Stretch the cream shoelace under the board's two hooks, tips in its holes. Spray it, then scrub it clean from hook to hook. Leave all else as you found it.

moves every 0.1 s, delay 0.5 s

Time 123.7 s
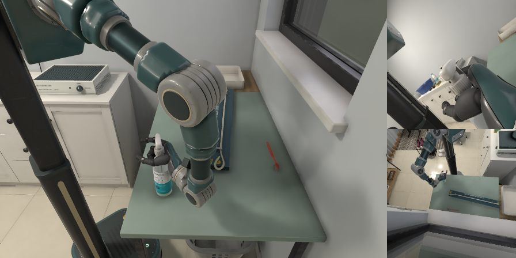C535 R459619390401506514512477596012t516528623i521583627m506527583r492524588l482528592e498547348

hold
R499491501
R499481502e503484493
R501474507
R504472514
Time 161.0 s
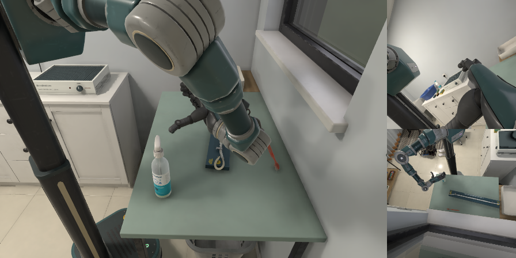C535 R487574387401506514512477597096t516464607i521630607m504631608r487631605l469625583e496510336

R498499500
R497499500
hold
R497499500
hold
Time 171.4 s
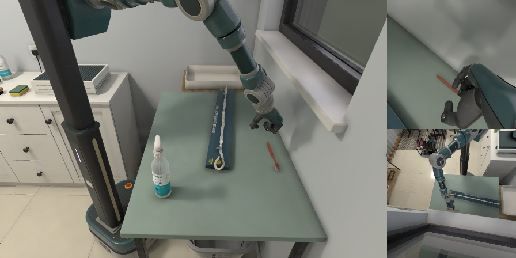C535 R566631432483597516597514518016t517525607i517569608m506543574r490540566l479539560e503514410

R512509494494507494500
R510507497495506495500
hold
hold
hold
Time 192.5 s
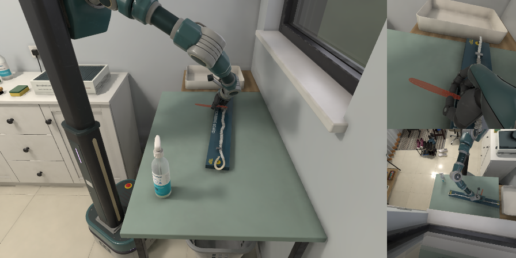C535 R524652513458591505525506597001t519534607i520556608m506545563r490543556l478542551e508552436

R493499465
R494499466
R494499466
R494499466
R494500465
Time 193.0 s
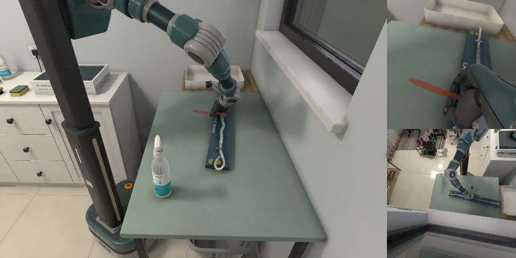C535 R521652495458591505525506597001t519534607i520556608m506545563r490543556l478542551e506547425

R494500465
R494499466
R494499466
R493499466
R493500466
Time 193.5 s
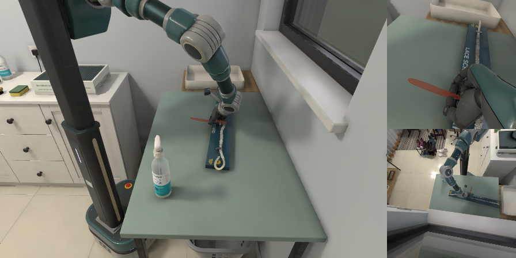C535 R518652477458590505525506597001t519534607i520556608m506545563r490543556l478542551e504541417

R494499466
R494499465
R494499466
R493500467
R494499469
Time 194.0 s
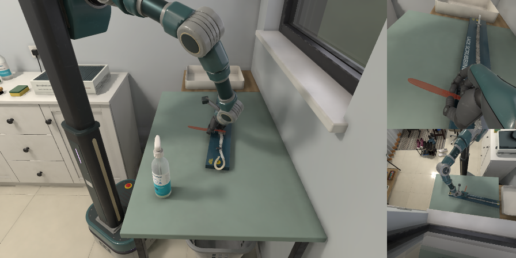C535 R515652460458590505525506597001t518534607i520556608m506545563r490543556l478542551e503535413

R495499474
R496498481
R499489493
R502480505500500500500
R504479521
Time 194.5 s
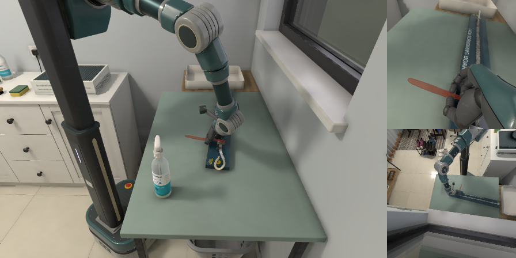C535 R513652442457590505525507597001t518534607i520556608m506545563r490543556l478542551e501532410

R504485534
R506491550
R507494560
R507495566
R507495566
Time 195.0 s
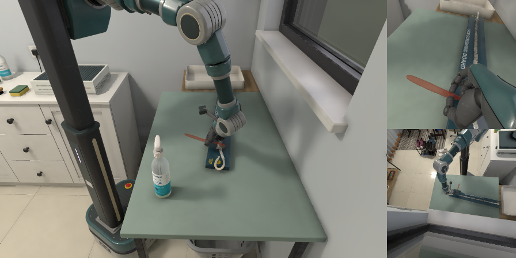C535 R513647441457590505525507597001t518534607i520555608m506545563r490543556l478542551e504526412

R507496566
R508496566
R508497566
R509499566t503514493
R509501566
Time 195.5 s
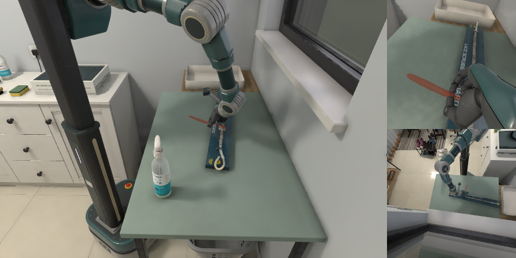C535 R517643470457590505525506597001t518534607i520555608m506545563r490543556l478542551e505529414

R510502565
R510503565
R509503565
R509503565
R509503562
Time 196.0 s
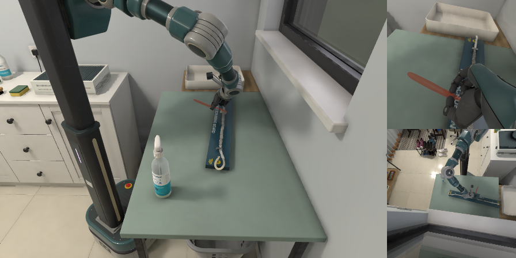C535 R523642504457590505525506597001t519535607i520555608m506545563r490543556l478542551e507544426

R507502553
R505501541
R502500522
R500499507500500500500
R499499499
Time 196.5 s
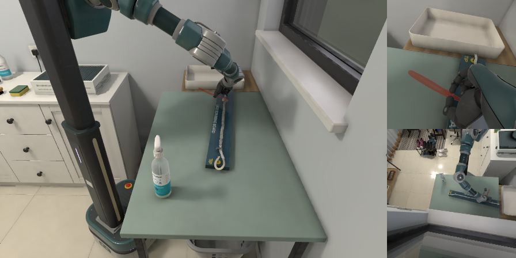C535 R529644538457590505525506597001t519535607i520555608m506545563r490543556l478542551e509558451

hold
R498501500
R497508500
R495515500
R495517501
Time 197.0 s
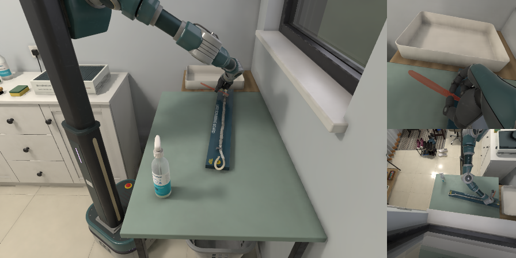C535 R531644549457590505525506597001t519535607i520555608m506545563r490543556l478542551e508560463

R496514502
R498509504
R498504504
R498501495
R497500483
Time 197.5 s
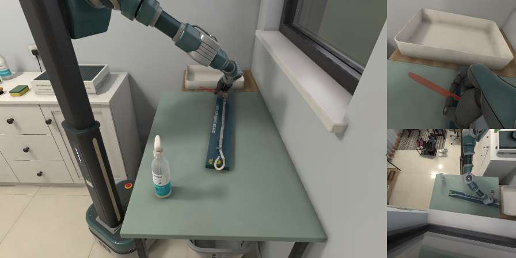C535 R530650550457590505525506597001t519534607i520555608m506545563r490543556l478542551e506563466

R495500471
R494499464
R493500462500501500500
R493500463
R492499464
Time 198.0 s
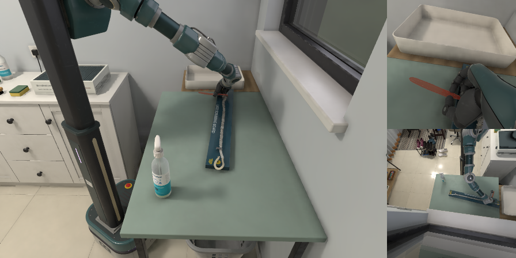C535 R529652549457590505525506597001t520534607i520556608m506545563r490543556l478542551e505565465

R493499465
R493499465
R493499465
R493499464
R494499465
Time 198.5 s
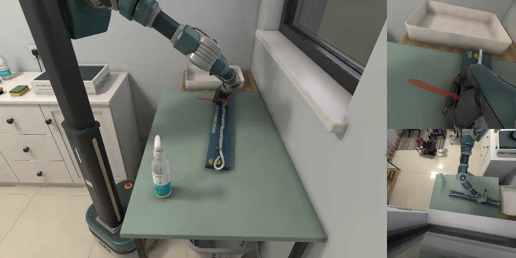C535 R526652531458591505525506597001t520534607i520556608m506545563r490543556l478542551e506560448

R494499465
R494499466
R493499466
R494499466
R494499465e493492480
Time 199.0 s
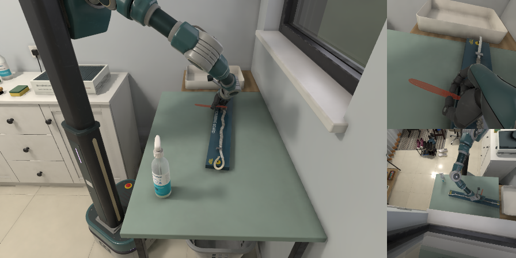C535 R523652513458591505525506597001t520534608i520556608m506545563r490543556l478542551e506555434

R494499466
R493499465
R494499466
R494499466
R493499466
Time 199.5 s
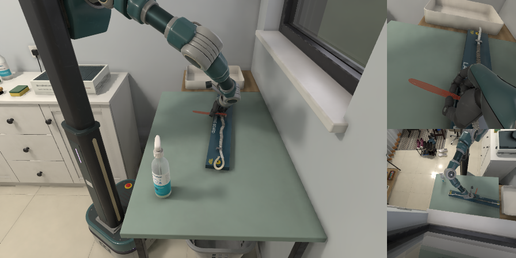C535 R521652493458590505525506597001t520534608i520556608m506545563r490543556l478542551e503549423

R493499466
R493499466
R494499466
R494500466
R494499466
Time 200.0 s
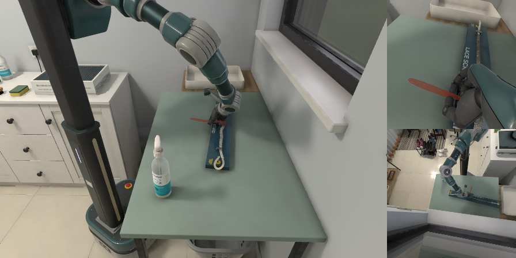C535 R518652477458590505525506597001t520534608i520556608m506545563r490543556l478542551e501543415

R494499465
R494499465t500515491i502486490
R493499466
R493499467
R494499469
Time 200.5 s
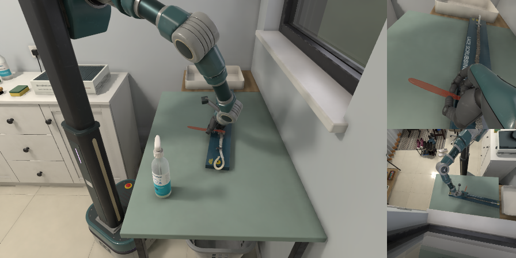C535 R515652458458590505525506597001t520534608i520556608m506545563r490543556l478542551e499538410

R495499475
R496497482
R499489493
R502480505
R504480520
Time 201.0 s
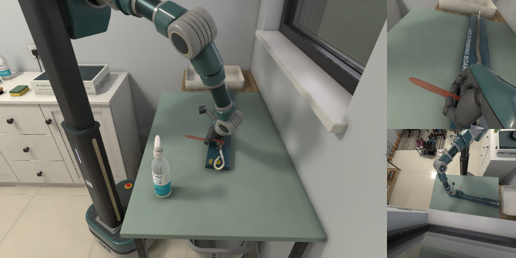C535 R512652442457590505525506597001t519534607i519556608m506545563r490543556l478542551e497534406

R505485534
R506490550
R507493560
R507495565
R508495566
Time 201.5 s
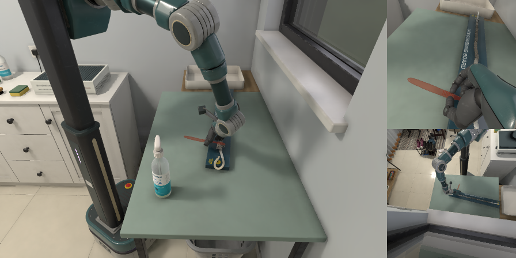C535 R513647441457590505525507597001t518534607i519555608m506545563r490543556l478542551e500527408

R508495566
R508496567
R508497567
R509498567
R510500566
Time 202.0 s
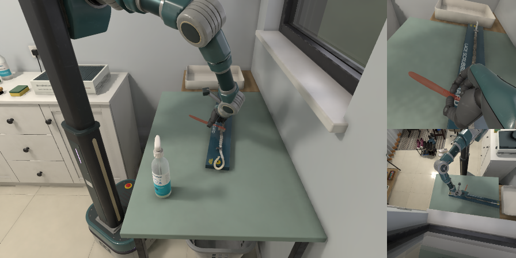C535 R517643470457590505525507597001t518534607i519555608m506545563r490543556l478542551e503531412

R510502566
R510503566
R510503566
R509502565
R508502562
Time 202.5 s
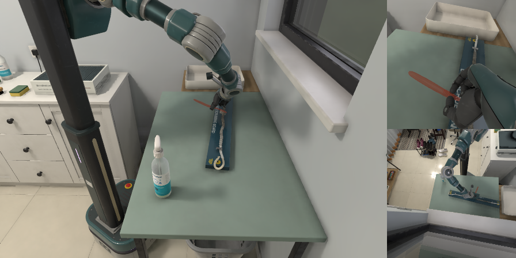C535 R522642504457590505525507597001t518534607i519555608m506545563r490543556l478542551e506546424

R507502553
R505502541
R502500522
R500499507
hold
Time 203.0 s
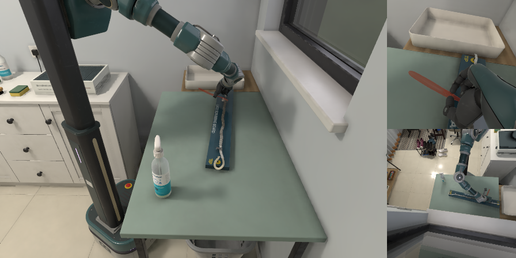C535 R528644538457590505525506597001t518534607i519555608m506545563r490543556l478542551e507560451

hold
R498499500
hold
R497504500
R497512500
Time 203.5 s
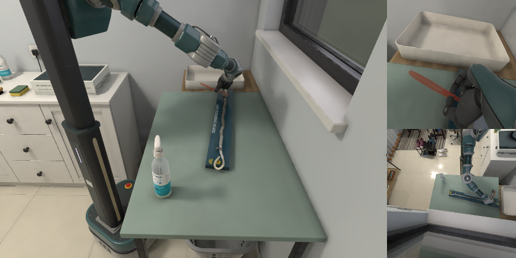C535 R530645549457590505525506597001t518534607i519555608m506545563r490543556l478542551e507562462

R496517500
R496516501
R497512503
R499506506
R499502500
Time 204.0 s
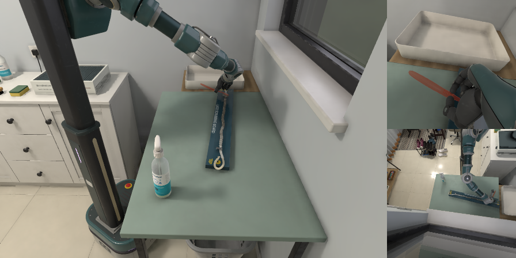C535 R530647549458590505525506597001t518534607i519555608m506545563r490543556l478542551e506564463

R497501488
R496500476
R495499467
R494499464
R492499464e500497467
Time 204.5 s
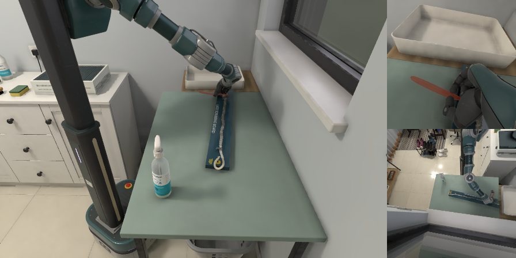C535 R529652551458591505525506597001t519534607i519556608m506545563r490543556l478542551e503567468

R492499465e498497468
R493499464
R493499464
R493499465
R493499465
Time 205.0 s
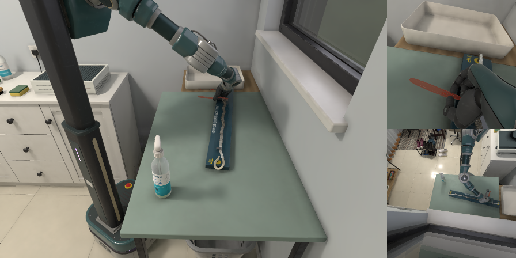C535 R527652534458591505525506597001t518534607i519556608m506545563r490543556l478542551e504564452

R493499465
R494499465
R493499466
R493500466
R494500466
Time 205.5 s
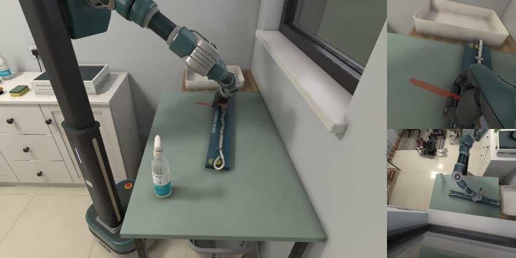C535 R524652518458591505525506597001t518534607i519556608m506545563r490543556l478542551e504560437

R494499466
R494500465
R493500465
R493500466
R493500466
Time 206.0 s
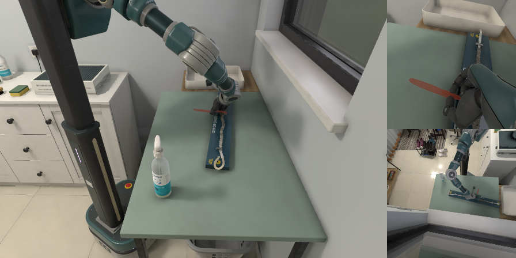C535 R521653501458591505525506597001t518534607i519556608m506545563r490543556l478542551e502554425

R493500466
R494500465
R494500465
R494500466
R494499466
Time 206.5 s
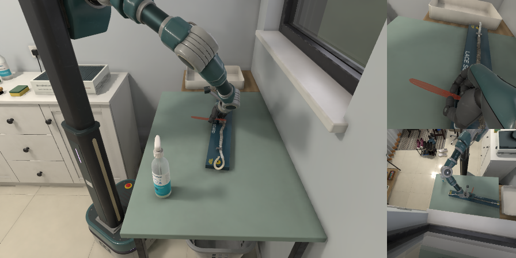C535 R518653483458591505525506597001t518534607i519556608m506545563r490543556l478542551e500547416

R494499466e492496488
R493500465
R493500465
R494499466
R494499467
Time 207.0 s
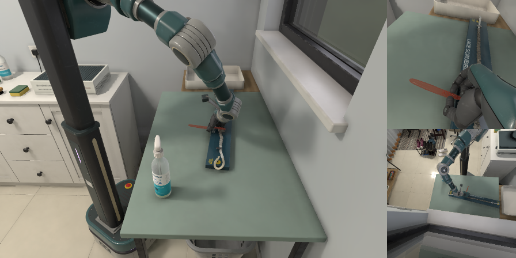C535 R516653465458590505525506597001t518534607i519556608m506545563r490543556l478542551e497541409

R494499467
R494499471
R495499478
R497499486
hold
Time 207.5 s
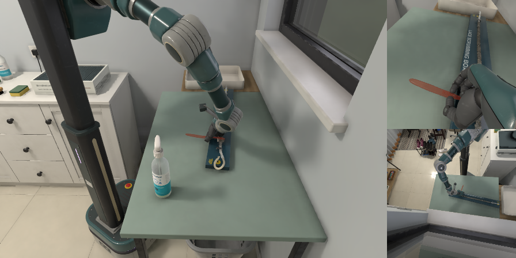C535 R513653447458590505525506597001t518534607i519556608m506545563r490543556l478542551e493538403

R498501497
hold
hold
hold
hold
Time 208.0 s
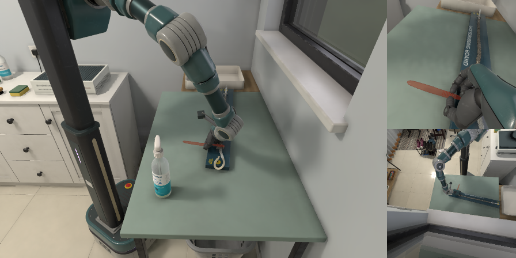C535 R512653438458591505524506597001t517534607i519556608m506545563r490543556l478542551e491537401

R500490501
R502480505
R504478518
R504483532
R506489549t501514491i503487492
R507493560
R508494565
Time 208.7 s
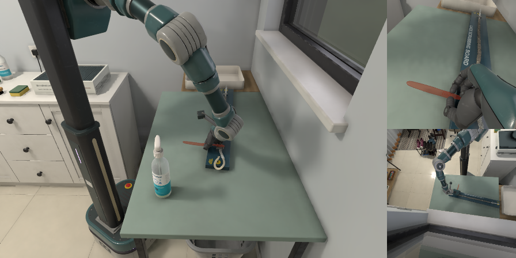C535 R512650438458590505525507597001t517534607i519556608m506545563r490543556l478542551e493533401

R508495564
R507496563
R507496564
R508496566
R509497567
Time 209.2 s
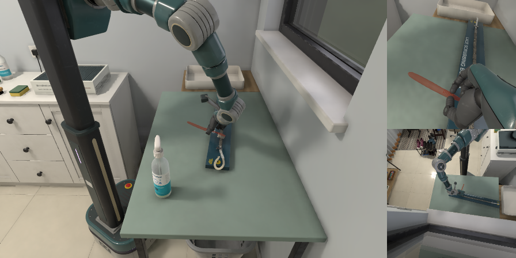C535 R516644459457590505525507597001t518535607i519555608m506545563r490543556l478542551e501530409

R510499568e503538532
R511501568e503537538
R510503567e504535545
R510503567e504530551
R509503566e501527555
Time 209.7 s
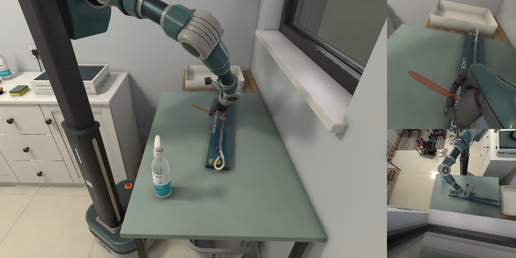C535 R520642492457590505525507597001t518535606i519555608m506545563r490543556l478542551e504543419

R509502564e499524558
R507502556e498517555
R506501545e497511547
R503500526500500499500
R500500509
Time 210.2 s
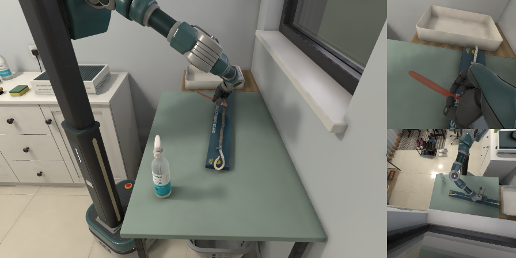C535 R526644527457590505525506597001t518535606i519555608m506545563r490543556l478542551e506560443

hold
hold
hold
hold
R497508501
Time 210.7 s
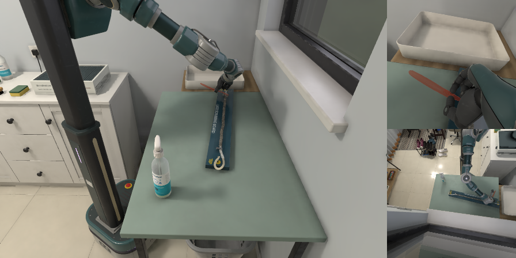C535 R530645550457590505525507597001t518535606i519555608m506545563r490543556l478542551e505565462

R496517501
R496520501
R497515503
R498508505
R499503505
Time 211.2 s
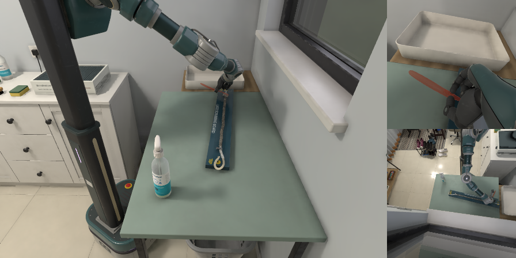C535 R530645549457590505525506597001t518535606i519555608m506545563r490543556l478542551e504565462

R498501495t500513493i503486490
R496501483
R495501470
R494500464
R493500462
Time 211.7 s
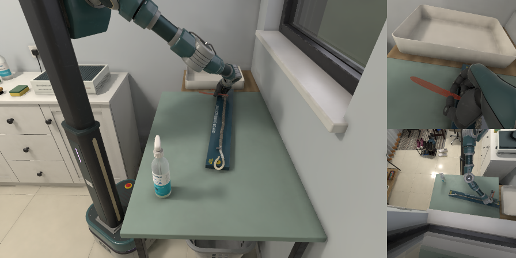C535 R529652551458590505525506597001t519535606i518556609m506545563r490543556l478542551e502569468

R492500463
R493500464
R492500464
R492500464
R493500463
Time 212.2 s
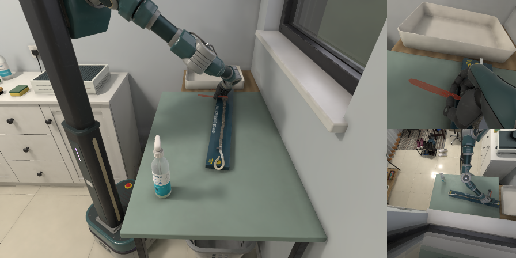C535 R528652540458591505525506597001t518534607i519555608m506545563r490543556l478542551e503567454

R493500463
R494500464
R493500464
R493500464
R493500464
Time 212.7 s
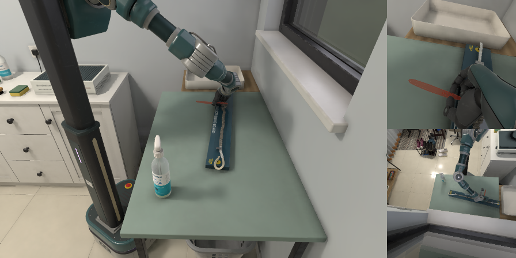C535 R525652523458591505525506597001t517534607i519555608m506545563r490543556l478542551e503562438

R493500464
R493500464
R493500464
R493500464
R493500464e491492481
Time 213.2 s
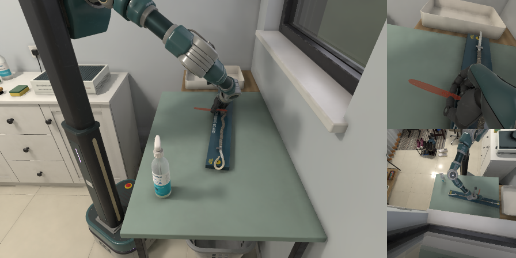C535 R522653505458591505525506597001t517534607i519555608m506545563r490543556l478542551e501556426

R492500464
R492500464
R493500464
R493500465
R492499465
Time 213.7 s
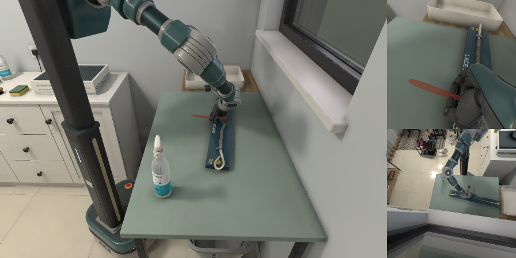C535 R520653487458591505525506597001t517534607i519555608m506545563r490543556l478542551e498550416

R492499465
R493500465
R494500465
R493499464
R493499464
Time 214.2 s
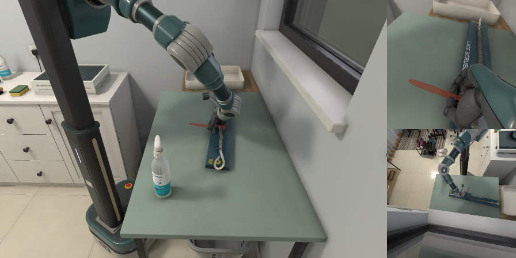C535 R517653469458591505525506597001t517534607i519555608m506545563r490543556l478542551e495544408

R493499466
R494499468t502515492
R494499474500500500500
R495498481e491503493
R498492491e497497496
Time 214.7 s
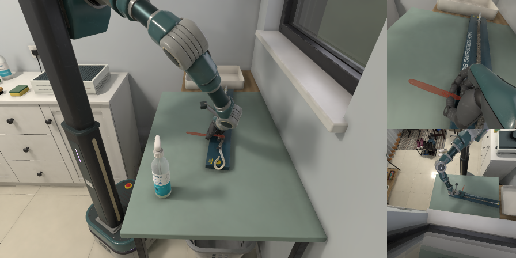C535 R514653451458590505525507597001t517534607i519555608m506545563r490543556l478542551e491540402

R500486499e503489498
R502481504
R502480505
R501486504
hold
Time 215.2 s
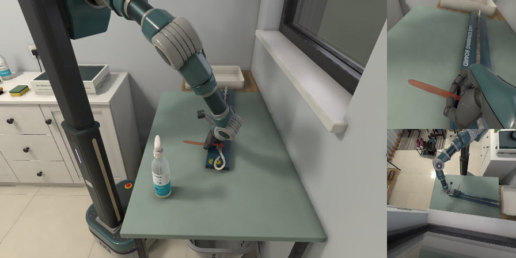C535 R512653438458591505525506597001t517534607i519555608m506545563r490543556l478542551e487539399

hold
hold
R504494502501503499500
R509489504501506498500e493498494
R517490506502510495500
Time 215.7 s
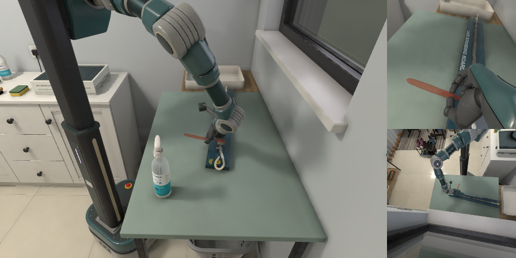C535 R513645439458591505525507597001t517534607i519555608m506545563r490543556l478542551e490531398

R524494507502513493500
R529497508503516492500
R530498509503517492500t503515491i502487491
R530499509503517491500
R530498510503517491500
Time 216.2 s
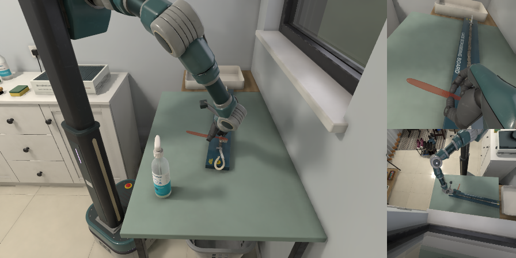C535 R517642440461592509533504594001t517534607i519555608m506545563r490543556l478542551e487531396

R530498510503517491500
R530499509502517492500
R530500506501517493500
R529501502500518494500
R528502494499518497500
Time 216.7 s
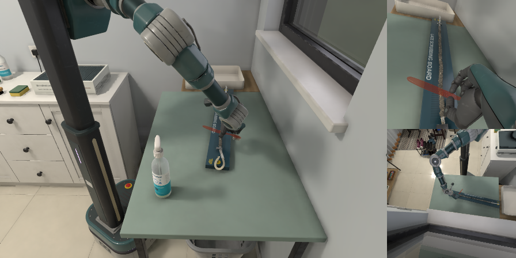C535 R533642445479595523558493581001t518534607i520555608m506545563r490543556l478542551e482536393

R527503488498518500500
R526504484497518502500
R526505483496518503500
R526504484496518503500
R525505484495518503500
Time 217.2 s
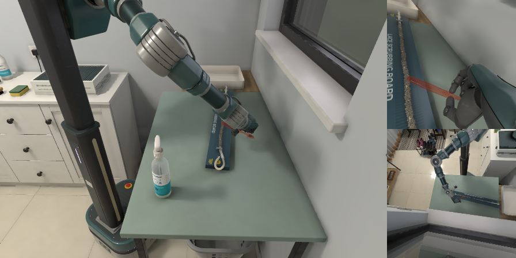C535 R550642446497596528579485559001t518534607i520555608m506545563r490543556l478542551e479542394

R525505484496519503500
R526504483496519503500
R525504483496518503500
R523503485496516503500
R519502487496514502500
